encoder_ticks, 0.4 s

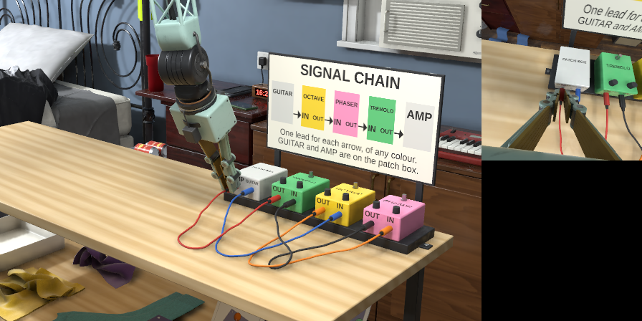R joints -56 43 128 -47 -20 15, 359 646 70, 0 45 -89, 100 0 0, 12. Torso joints 155. Camera 1455 -647 640, -61 74 -29, 77 64 1
1408,2536,3506,1509,1819,2215,12,155

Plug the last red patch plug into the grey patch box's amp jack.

1404,2541,3498,1517,1810,2212,0,155
